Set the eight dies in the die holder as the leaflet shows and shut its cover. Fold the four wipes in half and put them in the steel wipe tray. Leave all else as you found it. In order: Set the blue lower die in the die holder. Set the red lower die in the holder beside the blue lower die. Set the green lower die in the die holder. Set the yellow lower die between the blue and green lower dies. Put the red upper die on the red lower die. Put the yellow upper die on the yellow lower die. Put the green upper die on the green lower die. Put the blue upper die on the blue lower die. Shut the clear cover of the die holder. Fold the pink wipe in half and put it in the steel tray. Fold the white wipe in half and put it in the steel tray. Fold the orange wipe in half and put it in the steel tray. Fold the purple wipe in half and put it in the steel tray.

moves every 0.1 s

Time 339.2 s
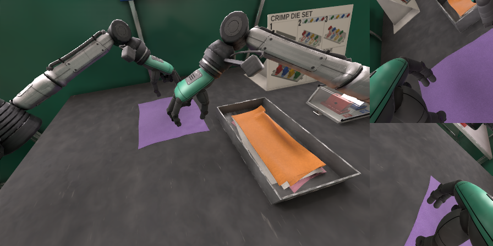C546 R496566315500600499403500476060t515509625i524584625m507584625r490540566l479539560e581535272 L475566356498600500404498471053t515487624i524420625m506419625r490460566l479461559e403539288 E512528

R465526512 L483526525
R471522510 L486521520
R479516507 L490514514500499500500
R490508504 L495507507
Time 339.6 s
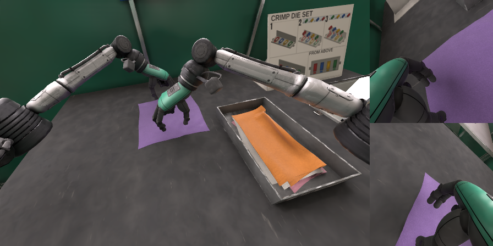C547 R484576319500600500403500476060t515509625i524584625m507584625r490540566l479539560e570538276 L469575365500600499405499470053t515487624i524420625m506419625r490460566l479461559e406542289 E512528

R497503501
hold
hold
R500503500 L500502500
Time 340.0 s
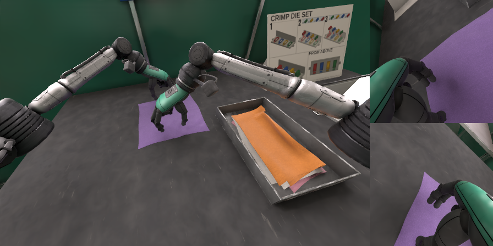C546 R483576319500600500403500476060t515509625i524584625m507584625r490540566l479539560e569538276 L469576366499600500405499469053t515487624i524420625m506419625r490460566l479461559e406542290 E512528

R500506500 L500506500
R501510499 L501509500
R501511499 L501510500
R500510499 L500509500
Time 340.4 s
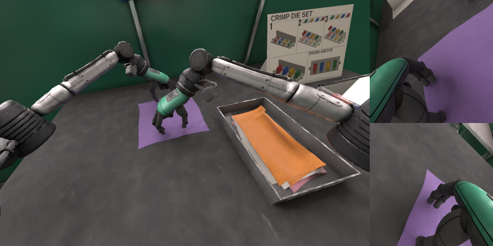C547 R483580319499600500403499476060t515509625i524584625m507584625r490540566l479539560e570540276 L469579366499600500405499469053t515487624i524420625m506419625r490460566l479461559e406543290 E512528

R500508499 L500507500
hold
L500502500
hold
Li500499500
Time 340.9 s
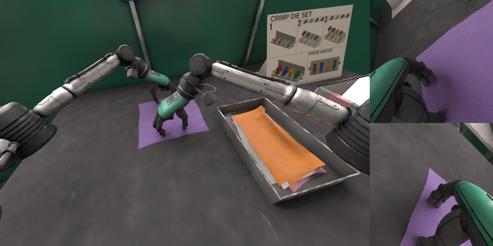C546 R483582319500600500403500476060t514509625i524584625m507584625r490540566l479539560e570541276 L469581366500600500405500469053t515487624i524420625m506420625r490460566l479461559e406544290 E512528

Rt501502500i500497500m500497500 Lt500497500i500503500m500502500
Rt501508500i500491500m500492500 Lt500495500i500505500m500505500
R500502500t501511500i500488500m500488500 Lt500495500
Rt501511500i500495500m500493500 Lt500495500i500505500
Rt501499500i500495500m500495500 Lt500496500i500505500m500504500
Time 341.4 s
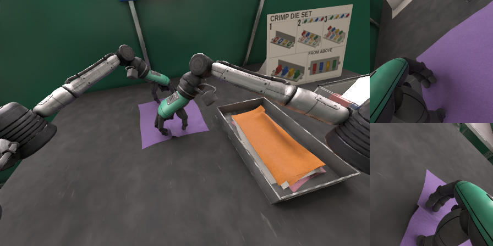C546 R483582319500600500403500476048t514512625i524574625m507574625r490540566l479539560e570541276 L469580366500600500405500469045t515483624i524422625m506424625r490460566l479461559e406544290 E512528

Rt501505499l500500499 Lt500496500i500505500m500504500
Rt501513498i499493499m500495498r500500497l500500498 Lt500496500m500504500
Rt502523496i499490498m499491497l501500497 Lt500496500i500501500m500504500
Rt502524496i499488498m499490497r500500497 Lt500496500m500504501
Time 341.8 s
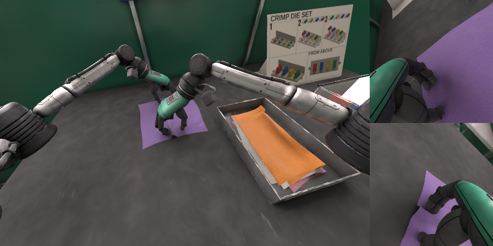C546 R483582319500600500403500476040t515516624i524572625m507570624r490540565l478539559e570541276 L469580366500600500405500469039t515479624i524422626m506428625r490460566l479461559e406544290 E512528

Rt502519496i499489498m500491498r500500497l501501497 Lt500496500m500504501
Rt501509499i499491499m500494500r500500497 Lt500496500m500505500
Rt499487504i501509502m501509503r500500502l500500502 Lt500496500m500506500
Ri501513502m500511503r500500504l500500502 Lt500496500m500502500
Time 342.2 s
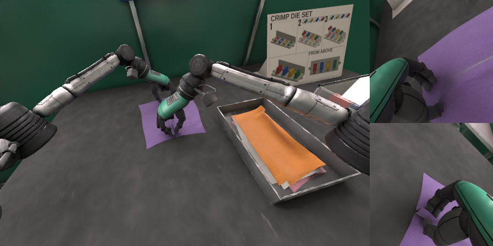C546 R483582319499600500403499476011t516535621i523561624m506562623r490540562l479540556e570542276 L469580366500600500405500469032t516474624i524422626m507431626r490460566l479461559e406544290 E512528

Ri501515502 Lt499496500
Rt499491501i501512501r500500502l500500502 L498503499t499496500m500500499
Rt499491501 Lt500496500
Rt499491501 Lt500496500
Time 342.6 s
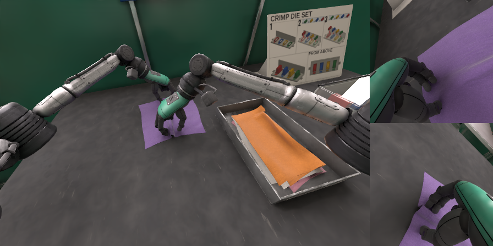C546 R483582319499600500403499476031t516526624i524574625m506571625r490540566l479540558e570542276 L469580366500600500405500469028t515470624i524422626m506431626r490460566l479461559e406544290 E512528

Rt499492501 Lt500496500
Rt499492501i500502500 Lt500496500
Rt499492501i500500501 Lt500496500
Rt499492501i500499500 Lt500496500
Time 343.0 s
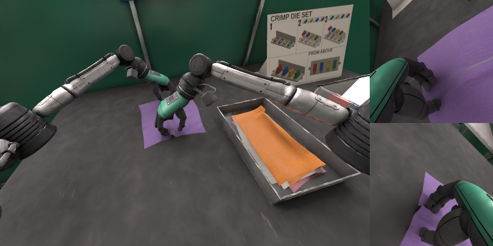C546 R483582319499600500403499476035t515524624i524576626m506571625r490540566l478540559e570542276 L469580366500600500405500469023t515465625i524422626m507431625r490460566l479461559e406544290 E512528

R501502501t499492501i500498500 Lt500496500
Ri500497500 Lt500496500
Ri500497500 L500502500t500495500
Ri500497500 L500502500t500494499
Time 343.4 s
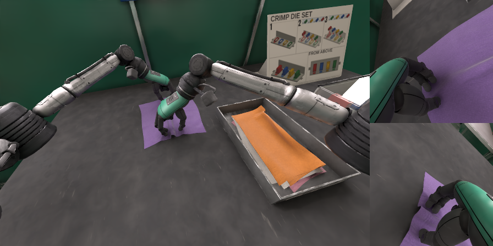C546 R483582319499600500403499476037t515521624i524575626m506571625r490540566l478540559e570541276 L469580366500600500405500469021t515462625i524422626m507431625r490460566l479461559e406544290 E512528

Ri500496499 Lt500492499i500501500
hold
Ri500497499
Ri500499500
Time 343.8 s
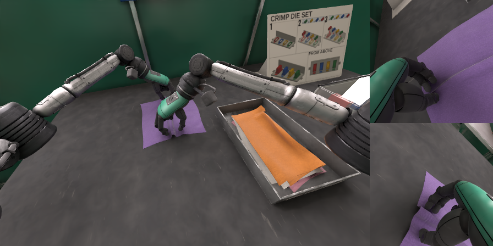C546 R483582319499600500403500476035t515521624i524571625m506571625r490540566l478540559e570541276 L469580366500600500405500469013t515455624i524422626m507432625r490460566l479461559e406544290 E512528

Ri500501500 Lt500498500
hold
Rt500495501 Lt500500499i500503500m500501500
Lt501489496i499509499m500508498r500500498l500499498
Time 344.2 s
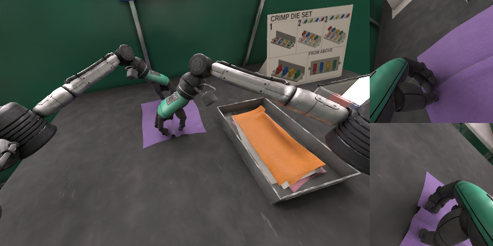C546 R483582319499600500403500476035t515522624i524572625m506571625r490540566l478540559e570541276 L469580366500600500405500469011t515453624i524423626m506432625r490460566l479461559e406544290 E512528

Lt502482492i499513498m499511497r500500497l500500497
Lt502481492i499514498m499511497
Li499509498r500500497l501500497
Lt501486494r500500497
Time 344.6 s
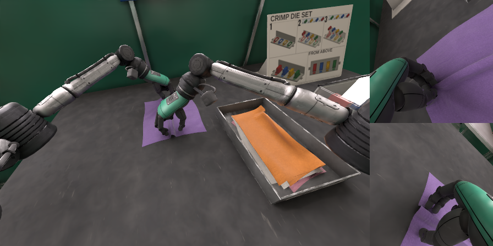C546 R483582319500600500403500476034t515522625i524572625m506571625r490540566l478540559e570541276 L469581366500600500405500469000t516447622i523431625m506435625r491460562l479461556e406544290 E512528

Ll501499498
Lr499500497l500500498
Lt501485493i500508498m500511496l500500498
Lr500500497l500500498
Lr500499498l500499498
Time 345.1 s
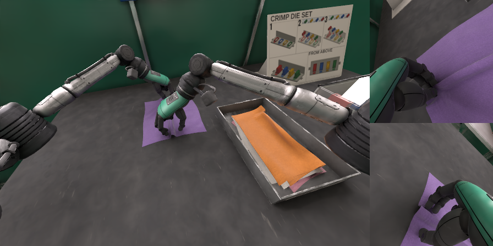C546 R483582319500600500403500476035t515522625i524572625m506571625r490540566l478540559e570541276 L469581366500600500405500469000t516446622i524431625m506435625r490460558l479460553e406544290 E512528

Lr500499498
Rt500495500 Lt501485493l500499499
Lr500499499l500499499
hold
Lr500499499
Lr499499499l500499500
hold
Lr499498499
hold
hold
hold
Rt499495501
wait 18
Rt500495500
hold
hold
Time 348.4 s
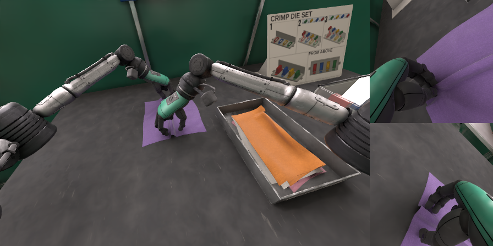C546 R483582319500600500403500476035t515522624i524572625m506571625r490540566l478540559e570541276 L469580366500600500405500469000t516446622i524431625m506435625r489457556l478458551e406544290 E512528

hold
hold
hold
hold
R501501501t500496501
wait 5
Rt499492501i500503500m500503500
hold
Rt499491501
hold
hold
Rt500493500
Rt500493500
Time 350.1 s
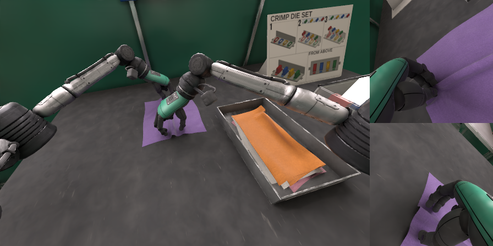C546 R483582319500600500403500476041t515519625i524575625m506574625r490540566l478540559e570541276 L469580366500600500405500469000t516446622i524431625m506435625r489457556l478458551e406544290 E512528

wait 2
Rt500495500
Rt500504500i500496500m500496500
Rt500505499
Rt500505500i500496500m500496500
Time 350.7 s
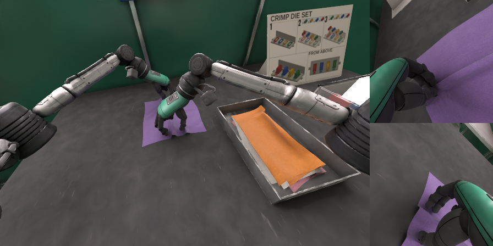C546 R483582319500600500403500476038t515519625i524572625m506572625r490540566l478540559e570541276 L469580366500600500405500469000t516446622i524431625m506435625r489457556l478458551e406544290 E512528

R500501500t500505500i500496500m500496500
Rt500505500i500496500m500496500
Rt500506500i500496500m500496500
Rt500507499i500496500m500496500
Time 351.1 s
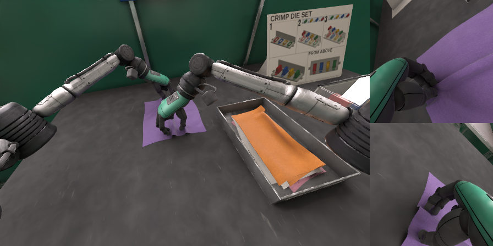C546 R483582319500600500403500476032t515520625i524568625m506567625r490540566l478540559e570541276 L469580366500600500405500469000t516446622i524431625m506435625r489457556l478458551e406544290 E512528

Ri500496500m500496500
Rt500502499i500496500m500496500
Ri500496500m500496500
Ri500496500m500496500
